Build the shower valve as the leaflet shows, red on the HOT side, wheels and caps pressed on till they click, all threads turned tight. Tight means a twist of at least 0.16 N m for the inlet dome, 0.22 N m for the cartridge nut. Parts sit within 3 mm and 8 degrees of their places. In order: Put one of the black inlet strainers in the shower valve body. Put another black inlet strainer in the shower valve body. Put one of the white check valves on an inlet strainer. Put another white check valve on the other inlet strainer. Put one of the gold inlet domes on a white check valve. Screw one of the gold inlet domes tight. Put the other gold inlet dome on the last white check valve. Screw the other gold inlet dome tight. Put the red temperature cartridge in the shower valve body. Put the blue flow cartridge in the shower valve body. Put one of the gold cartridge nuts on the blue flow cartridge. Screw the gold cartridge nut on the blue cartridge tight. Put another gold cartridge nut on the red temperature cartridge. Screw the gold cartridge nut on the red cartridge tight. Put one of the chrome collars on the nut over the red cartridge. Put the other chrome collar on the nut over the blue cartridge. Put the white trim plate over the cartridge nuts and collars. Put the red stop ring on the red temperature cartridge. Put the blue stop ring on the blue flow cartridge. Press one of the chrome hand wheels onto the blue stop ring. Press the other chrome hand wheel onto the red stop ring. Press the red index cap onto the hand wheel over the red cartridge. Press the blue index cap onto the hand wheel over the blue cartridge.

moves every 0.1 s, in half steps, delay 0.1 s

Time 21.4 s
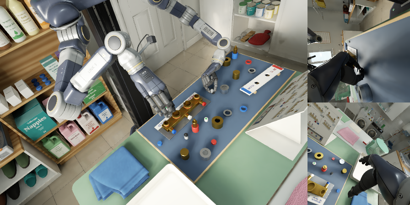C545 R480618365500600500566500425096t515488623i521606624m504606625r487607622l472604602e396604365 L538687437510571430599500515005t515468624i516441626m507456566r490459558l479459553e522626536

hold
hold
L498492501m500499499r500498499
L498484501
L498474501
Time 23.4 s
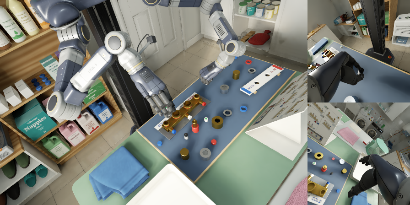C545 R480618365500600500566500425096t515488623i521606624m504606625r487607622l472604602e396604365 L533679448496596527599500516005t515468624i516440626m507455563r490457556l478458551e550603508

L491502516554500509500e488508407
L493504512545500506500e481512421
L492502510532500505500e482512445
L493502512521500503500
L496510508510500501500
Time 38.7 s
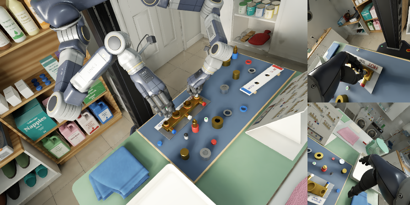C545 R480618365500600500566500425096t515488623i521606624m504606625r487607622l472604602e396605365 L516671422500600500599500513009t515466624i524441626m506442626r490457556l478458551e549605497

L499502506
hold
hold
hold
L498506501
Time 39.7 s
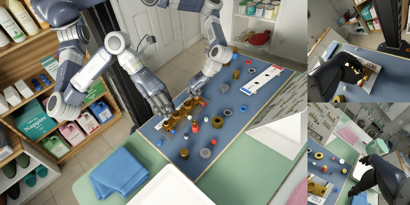C545 R480618365500600500566500425096t515488623i521606624m504606625r487607622l472604602e396605365 L516675423500600500599500513009t515466625i524441626m506442626r490457556l478458551e548606497

hold
Lt501491497i498505498m500503498
Lt500497499i499502499m500501499
Lt500501500i500499500m500499500
L499496503t500502500i500498500m500498500
L499480503t500503500i500497500m500497500
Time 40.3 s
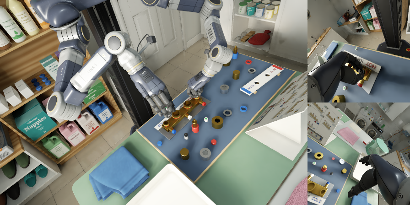C545 R480618365500600500566500425096t515488623i521606624m504606625r487607622l472604602e396604365 L516675423500600500599500513011t515467625i524440626m506442626r490457556l478458551e548606497

L497462499500496500500t500504500i500496500m500496500
L492450488500488500500t500507500i500493500m500491500r500502504l500501502e510478501
L488446472500478500500t500504500m500493500l501502505e510476493
L479454447500470500500r500502507l500501504e504484473
L469468425500466500500i500499500r500500504e498490453
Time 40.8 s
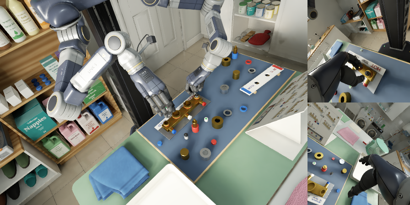C545 R480618365500600500566500425096t515488623i521606624m504606625r487607622l472604602e396605365 L515665420500600500597500522026t515474625i524433626m506433626r490459559l478460553e550602497

L463482412500462500500r500500502l500500502e493492440
L462490407500462500500r500500502e489494437
L464496406497462499500r500500502e485496433
L462500407497462499500r500500502l500500502e481494431
L463508409499462498500r500500502e475496430
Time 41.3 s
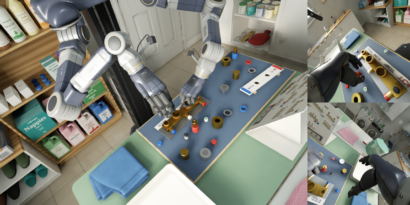C545 R480618365500600500566500425096t515488623i521606624m504606625r487607622l472604602e396605365 L506660396500600501584499554027t515474625i524432626m506432626r490459564l478460557e548599481

L466516412499462498500e470498429
L470532422497464499500l501500501e466504438
L475544437497466499500
L484548462497474499500l501501501
L493542486497482499500
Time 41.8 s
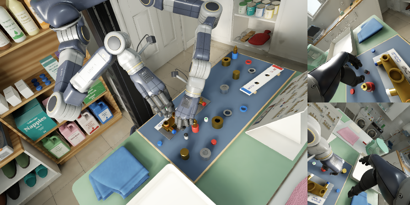C545 R480618365500600500566500425096t515488623i521606624m504606625r487607622l472604602e396604365 L497667373500600501561499579027t515474625i524432626m506432626r490459566l479460559e540599464

L499524498499490498500
hold
hold
L499500503
hold
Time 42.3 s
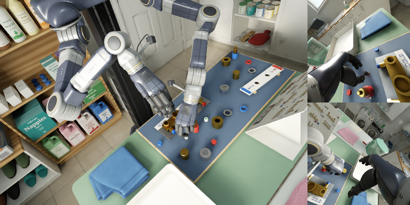C545 R480618365500600500566500425096t515488623i521606624m504606625r487607622l472604602e396605365 L496672371501600500554500584027t515474625i524432626m506432626r490459566l479461560e538601462

hold
L501500504
hold
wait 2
L499508503
L501518502
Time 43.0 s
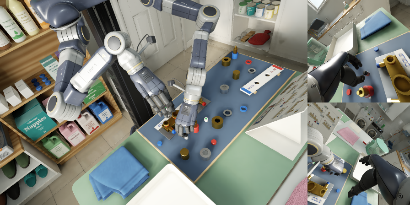C545 R480618365500600500566500425096t515488623i521606624m504606625r487607622l472604602e396605365 L496673371501600500554500584027t515474625i524432626m506432626r490459566l479461560e538602462

L500528500
L498534501
L498532504e489516498
L501524504e492512498
L499512503e494506499
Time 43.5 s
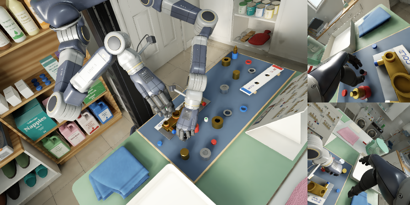C545 R480618365500600500566500425096t515488623i521606624m504606625r487607622l472604602e396605365 L497681371501600500554499584027t515474625i524432626m506432626r490459566l479461560e535606462

Le496504498
hold
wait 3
L499496503
hold
hold
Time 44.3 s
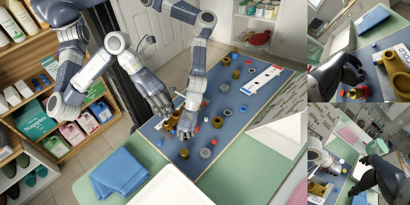C545 R480618365500600500566500425096t515488623i521606624m504606625r487607622l472604602e396605365 L496682371501600500554500584027t515474625i524432626m506432626r490459566l479461560e535607462

hold
Lt500494500i500506500m500505500
L499498503498498501500
Lt500494500i500507500m500506500
Lt500495500i500507500m500506500
Lt500495500i500507500m500506500
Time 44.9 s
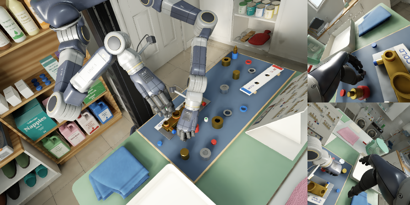C545 R480618365500600500566500425096t515488623i521606624m504606625r487607622l472604602e396605365 L497682371500600500553500585015t515468625i524438626m506438626r490459566l479461560e535607462

L499498503500498500500t500499500m500506500
Lt500495499i499503499m500502499
L499498503t501489497i498505498m500503498r500500498l500500498
L499490503t502483494i498506497m500505496r500500497
L496478505t502483494i498507497m500506497l501500497
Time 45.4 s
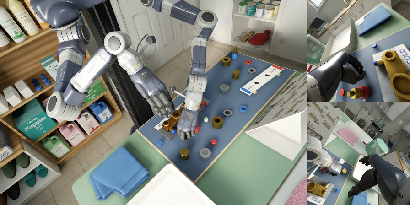C545 R480618365500600500566500425096t515488623i521606624m504606625r487607622l472604602e396605365 L496682371500600500553500585010t515467625i524442626m506441626r490459565l479461559e535607462

L484464516i499508497r500500497l501499497e516476502
L467454529t502486495m499507497r500500497e522468507
L448448542l500500498e522462507
L436446552501502502500r500500497l500500498e519460504
L433450554e515468504
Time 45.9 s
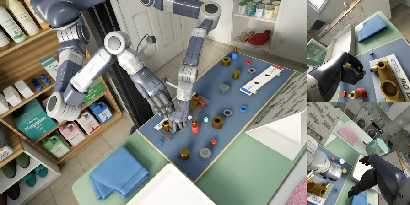C545 R480618365500600500566500425096t515488623i521606624m504606625r487607622l472604602e396604365 L488671377500600499553500585009t515465624i525442626m506441625r490459561l479460555e540600464

L440458550i497509497r500499497l500499498
L455476537
L472496523
L486504512r499499498l500499498
hold
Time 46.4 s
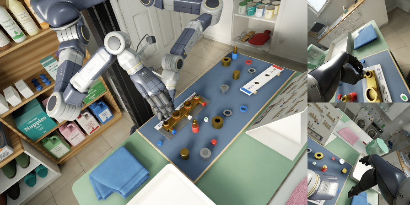C545 R480618365500600500566500425096t515488623i521606624m504606625r487607622l472604602e396604365 L476664387500600500553500585009t515465624i524441626m505441625r490459557l479460552e542595465

hold
L499498503
hold
L498506504
L499516506499502498500
L499524506
L499526503500500500500
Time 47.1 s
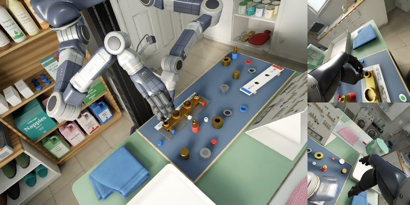C545 R480618365500600500566500425096t515488623i521606624m504606625r487607622l472604602e396604365 L476666387500600500554500584009t515465624i524441626m505441625r490458556l478459551e542596465

L499522503e495508496
L499516503
hold
hold
hold
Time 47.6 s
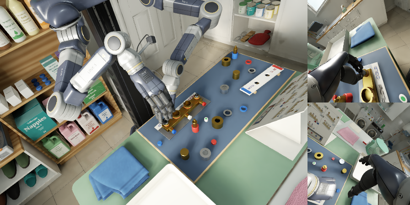C545 R480618365500600500566500425096t515488623i521606624m504606625r487607622l472604602e396605365 L476671387500600500554500584009t515465624i524441626m505441625r490458556l478459551e541599465

L499506503
L498514501
L498516501
L499514503
L499508503
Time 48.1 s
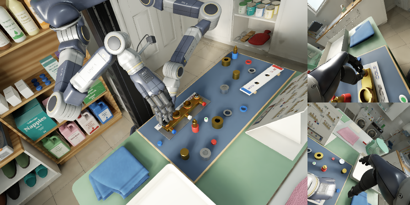C545 R480618365500600500566500425096t515488623i521606624m504606625r487607622l472604602e396605365 L476674387500600500554500584009t515465624i524441626m505441625r490458556l478459551e540600465

hold
hold
Lt501490497i499507497m500504498r500499500
Lt500497499i500503499m500501499
L499500503500498500500t500501500i500499500m500499500r500501500
L499496503t500502500i499497500m500498500r500501500
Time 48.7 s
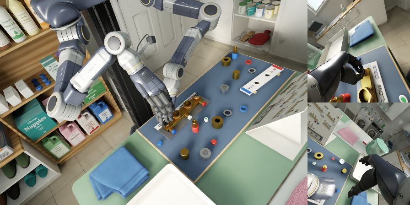C545 R480618365500600500566500425096t515488623i521606624m504606625r487607622l472604602e396605365 L476675387500600500554500584010t515466624i525441626m505441625r490457556l478459551e540601465

L499478503t500503500i499496500m500497500
L500462507t500504500i500496500m500496500
L499462524t501506500i500493500m500493500r500500503l500500503e517476511
L499470549t501504500i500495500m501495500r500501503l500501503
L500488579r500501507l501502506
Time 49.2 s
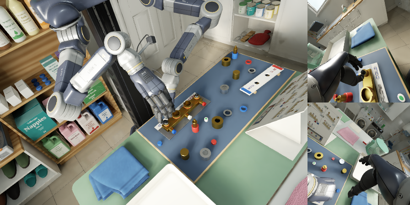C545 R480618365500600500566500425096t515488623i521606624m504606625r487607622l472604602e396605365 L475669389500600500553500585020t514471624i524435626m505436625r490459557l478459551e542598466

L500508601l500501504
L499526607l500500503
L498536595500502500500r500500502l500500502
L497542564r500500502
L496542534r500500502e497518524
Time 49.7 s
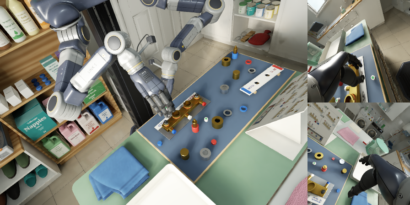C545 R480618365500600500566500425096t515488623i521606624m504606625r487607622l472604602e396605365 L476672414500600499553501585026t515473624i524432626m506433625r490460564l478460557e548603486

L497526514l501500501
Lr500500501
L499500503
L499500503
hold
hold
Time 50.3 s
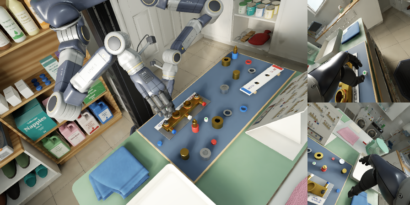C545 R480618365500600500566500425096t515488623i521606624m504606625r487607622l472604602e396605365 L476678418500600500554500584026t515473624i524432626m506433625r490460566l479461559e547606490

hold
L500500500
hold
L498500501
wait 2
L499508503
